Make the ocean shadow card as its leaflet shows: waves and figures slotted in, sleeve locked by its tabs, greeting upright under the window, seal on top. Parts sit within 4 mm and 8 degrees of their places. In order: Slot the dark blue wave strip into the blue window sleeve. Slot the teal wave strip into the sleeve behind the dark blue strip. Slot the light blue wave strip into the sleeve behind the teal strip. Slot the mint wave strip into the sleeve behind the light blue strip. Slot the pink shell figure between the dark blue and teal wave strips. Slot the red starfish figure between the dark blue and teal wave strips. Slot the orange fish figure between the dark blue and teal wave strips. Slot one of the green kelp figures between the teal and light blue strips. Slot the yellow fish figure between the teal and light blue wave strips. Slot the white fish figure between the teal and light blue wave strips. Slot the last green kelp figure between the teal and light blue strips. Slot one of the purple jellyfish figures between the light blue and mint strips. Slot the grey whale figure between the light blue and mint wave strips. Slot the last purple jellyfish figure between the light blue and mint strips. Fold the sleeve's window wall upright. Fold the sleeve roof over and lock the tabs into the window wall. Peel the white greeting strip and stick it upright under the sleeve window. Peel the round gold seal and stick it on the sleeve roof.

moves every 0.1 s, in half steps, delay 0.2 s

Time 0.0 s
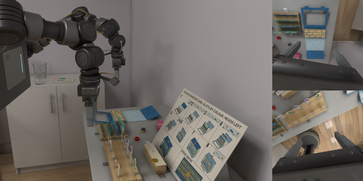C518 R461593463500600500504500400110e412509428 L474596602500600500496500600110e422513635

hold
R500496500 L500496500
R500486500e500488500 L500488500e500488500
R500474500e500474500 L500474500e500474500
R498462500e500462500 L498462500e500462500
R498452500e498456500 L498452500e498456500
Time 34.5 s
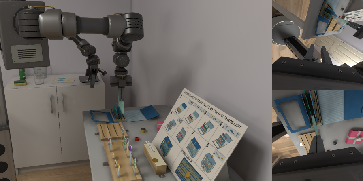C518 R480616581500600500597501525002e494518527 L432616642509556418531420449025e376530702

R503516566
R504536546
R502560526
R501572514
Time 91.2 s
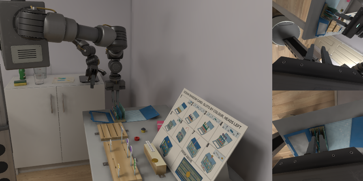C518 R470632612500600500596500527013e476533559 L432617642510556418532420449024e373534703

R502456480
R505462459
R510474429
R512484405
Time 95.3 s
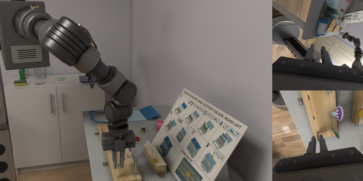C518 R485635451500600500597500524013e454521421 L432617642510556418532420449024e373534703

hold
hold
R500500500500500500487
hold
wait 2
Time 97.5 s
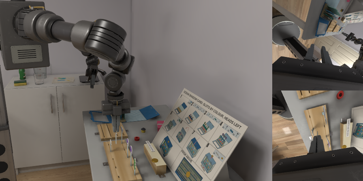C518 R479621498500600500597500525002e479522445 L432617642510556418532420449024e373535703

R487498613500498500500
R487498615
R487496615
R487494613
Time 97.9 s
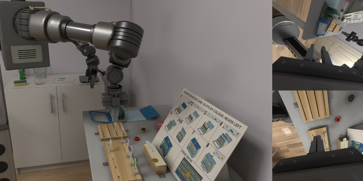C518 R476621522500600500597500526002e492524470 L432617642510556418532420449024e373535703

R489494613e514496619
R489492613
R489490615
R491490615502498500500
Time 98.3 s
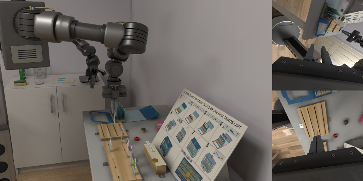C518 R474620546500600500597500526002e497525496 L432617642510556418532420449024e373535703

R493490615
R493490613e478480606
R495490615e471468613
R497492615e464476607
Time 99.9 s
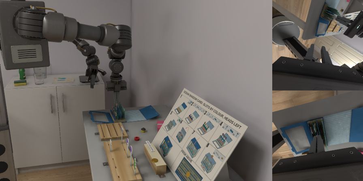C518 R472631604500600500596500527002e482531551 L432617642510556418532420449024e373534703

hold
R500504500
R500508500
R500510498
R500510498
R500510500
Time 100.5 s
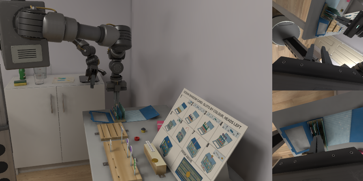C518 R472632604500600500596500527002e481532552 L432617642510556418532420449024e373534703

R500508500
R498508500
R500508500
hold
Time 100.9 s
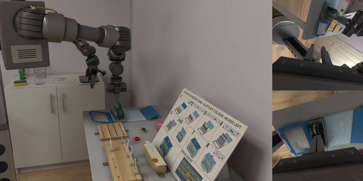C518 R472634604500600500596500527002e481534552 L432617642510556418532420449024e373534703

hold
hold
R500500498500500500511
hold
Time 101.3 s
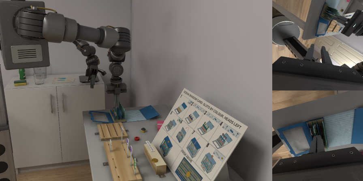C518 R472635604500600500596500527002e481534552 L432617642510556418532420449024e373534703

hold
R500500500
R500490500
R498470498
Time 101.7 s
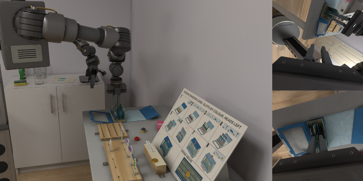C518 R472635604500600500596500527013e481534552 L432617642510556418532420449024e373534703

R499458488
R496456470
R495464442
R495472414
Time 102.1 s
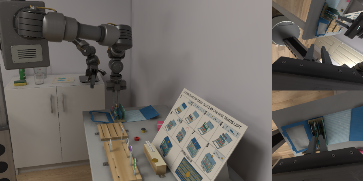C518 R472629602500600500596500527013e482531550 L432617642510556418532420449024e373534703

R498482394
R499488388
R499492388
R499494388498502500500
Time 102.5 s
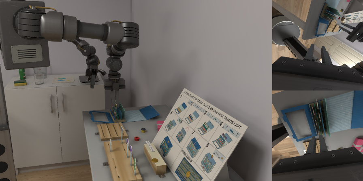C518 R471623584500600501596500527013e490527536 L432617642510556418532420449024e373534703

R501496390e521492406
R503498387e516490400
R505498387e511494391
R505500387e505494387
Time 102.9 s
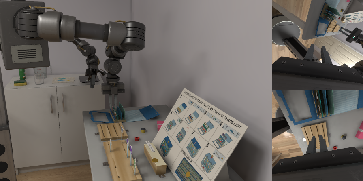C518 R471622561501600500597499526013e496526516 L432617642510556418532420449024e373534703

R505502387e499494384
R505500389500502500500e489492385
R503502389
R505504389
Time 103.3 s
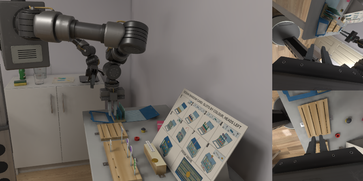C518 R472622537500600500597500526013e497525492 L432617642510556418532420449024e373535703

R505508389
R505510389
R504516393
R502522404
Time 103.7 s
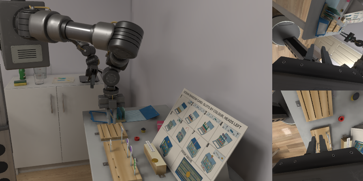C518 R473623515500600501597500525013e491524467 L432617642510556418532420449024e373534703

R502528428
R500534454
R500534480
R502532496
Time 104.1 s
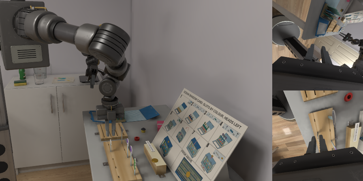C518 R474628496500600500597500525013e479525446 L432617642510556418532420449024e373534703

R500522500
R500510500
R500502500
hold
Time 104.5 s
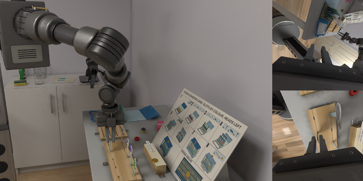C518 R474634495500600500597500525013e478528445 L432617642510556418532420449024e373534703

hold
R500500500500500500487
hold
hold
hold
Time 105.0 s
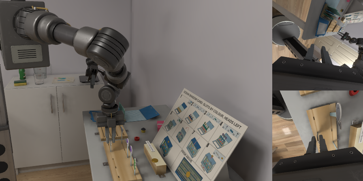C518 R474634495500600500597500525013e478528445 L432617642510556418532420449024e373534703

R500496500
R500480500e502484500
R500462502
R498454506
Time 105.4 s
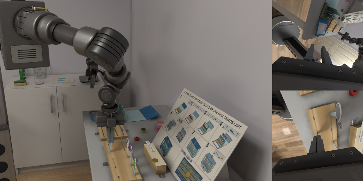C518 R474634495500600500597500525002e478528445 L432617642510556418532420449024e373534703

R497454514
R495460539
R493468567
R495478593
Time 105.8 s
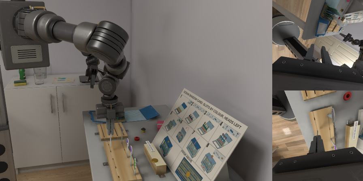C518 R473624497501600501597499525002e478524444 L432617642510556418532420449024e373534703

R498486606
R499492610e554498628
R499496610e545496631
R499498608500498500500
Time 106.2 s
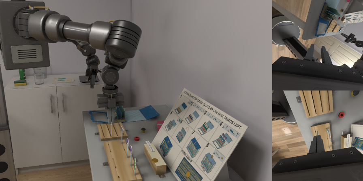C518 R473620516500600500597500525002e489523462 L432617642510556418532420449024e373534703

R501498610
R503496608
R503498610
R503498610
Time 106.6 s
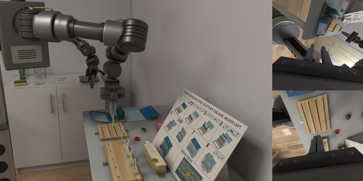C518 R473620539500600500597500526002e497523488 L432617642510556418532420449024e373535703

R503496608500498500500e494496605
R503494608e490490599
R503494610
R505496608
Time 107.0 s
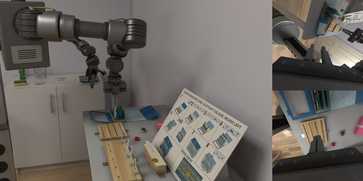C518 R474619562500600499596500527002e497523511 L432617642510556418532420449024e373535703

R504498604
R503506590
R502518572
R502538548
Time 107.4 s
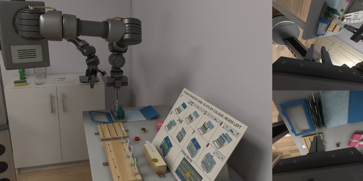C518 R475618584500600499596500527002e493523531 L432617642510556418532420449024e373534703

R502550528
R501548512
R502538504
R500522498
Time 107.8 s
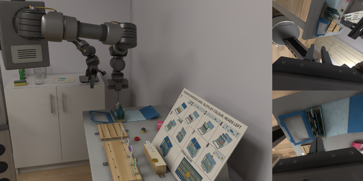C518 R475627593500600499596500527002e488528541 L432617642510556418532420449024e373534703

hold
hold
hold
hold
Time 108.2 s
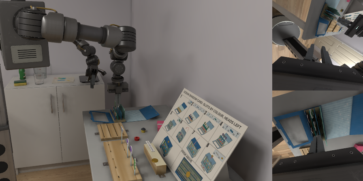C518 R475630593500600500596500527002e487532542 L432617642510556418532420449024e373534703

hold
hold
R500500498
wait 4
R500504500
R500508498
R500510498e498500504
R500510500
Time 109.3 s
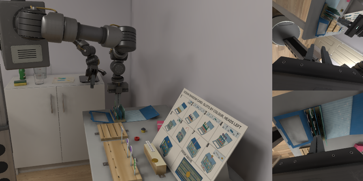C518 R475631593500600500596500527002e487532542 L432617642510556418532420449024e373534703

R500508500
R500510500
R500510500
R500508498
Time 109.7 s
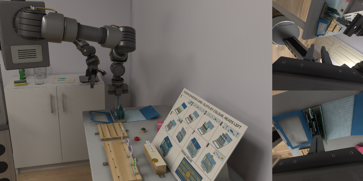C518 R475633593500600500596500527002e487533542 L432617642510556418532420449024e373534703

hold
hold
R500500500500500500511
hold
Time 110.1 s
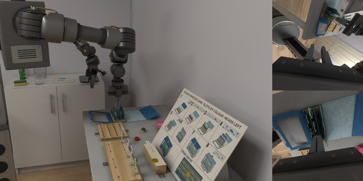C518 R475634593500600500596500527002e486534542 L432617642510556418532420449024e373534703

hold
hold
R500490498
R500470498
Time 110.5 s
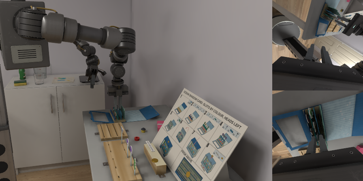C518 R475634593500600500596500527013e486534542 L432617642510556418532420449024e373534703

R501458490
R500458474
R504464446
R507472417
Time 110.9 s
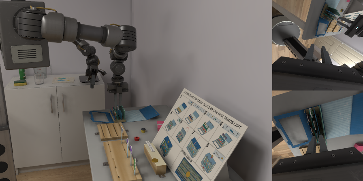C518 R475629592500600500596500527013e488531541 L432617642510556418532420449024e373534703

R512480399e533478409
R513486391e528480403
R515488390
R515488392
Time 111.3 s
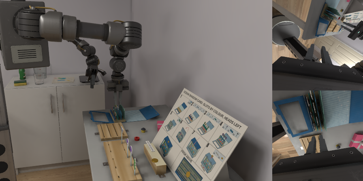C518 R476623577500600500596500527013e494526526 L432617642510556418532420449024e373534703

R517490392
R517492392
R519492390500502500500e497484386
R519492390e489482389
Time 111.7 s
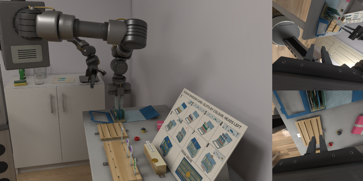C518 R480621555500600500596500527013e497523504 L432617642510556418532420449024e373535703

R520490394
R521492392
R521494392
R521494390
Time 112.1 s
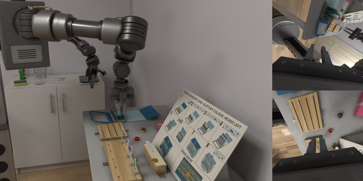C518 R484619532500600501597500526013e495520480 L432617642510556418532420449024e373534703

R521494392
R523496392498502500500
R524498394e445492408
R523500392e439494413
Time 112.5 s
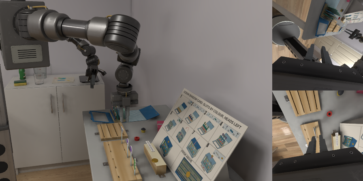C518 R488618509500600500597500526013e486519456 L432617642510556418532420449024e373534703

R521502392500500500500e437494421
R523506392
R524512394
R523518392
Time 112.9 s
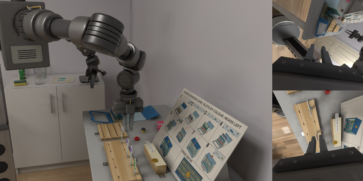C518 R493618487500600500597500525013e474518438 L432617642510556418532420449024e373535703

R520524400
R519532410
R515536433
R509540459
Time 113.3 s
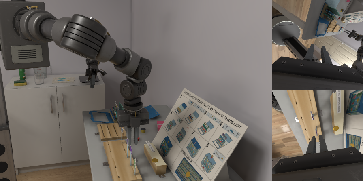C518 R498621465500600500597500525013e463519427 L432617642510556418532420449024e373535703

R503536484
R502532496
R500522500
hold
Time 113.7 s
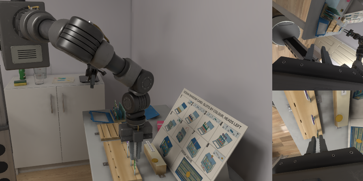C518 R500629455500600500597500526013e462520427 L432617642510556418532420449024e373535703

R500502500
hold
hold
R500500500500500500487
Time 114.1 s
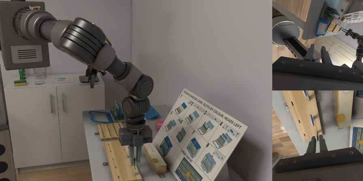C518 R500632455500600500597500525013e463521428 L432617642510556418532420449024e373535703

hold
hold
hold
R500488500
R500470500
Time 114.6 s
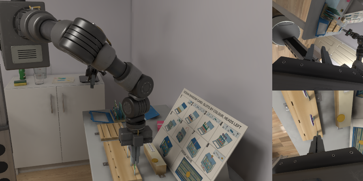C518 R500632455500600500597500525002e463521428 L432617642510556418532420449024e373535703

R500456504
R500452506
R504456524
R506462552
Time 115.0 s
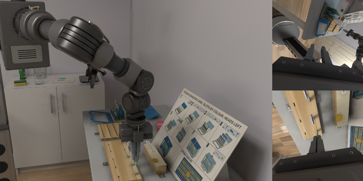C518 R500627455500600500597500525002e461520426 L432617642510556418532420449024e373535703

R508470580
R504480600
R497488609
R493492611
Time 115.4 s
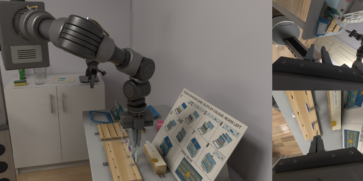C518 R501619465500600500597500525002e464519428 L432617642510556418532420449024e373535703

R489494607
R487496607e558496570
R483498610
R481500610500498500500
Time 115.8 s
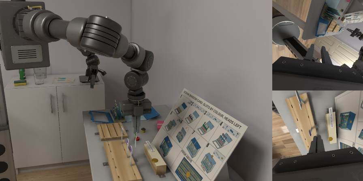C518 R500617487500600500597500525002e476519440 L432617642510556418532420449024e373535703

R479502608
R478502606
R476502606e542506599
R474504606e536506601
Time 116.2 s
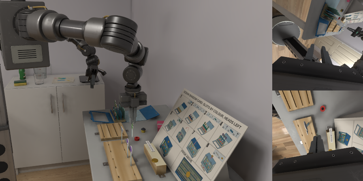C518 R496617510500600499597500526002e487520457 L432617642510556418532420449024e373535703

R474504606e530506604
R474506606502498500500e523512607
R472508607e517512607
R472508605
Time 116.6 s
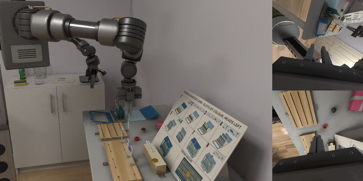C518 R491618532500600500597500526002e495521479 L432617642510556418532420449024e373534703

R470510605
R470512605
R472514605500500500500
R472516603
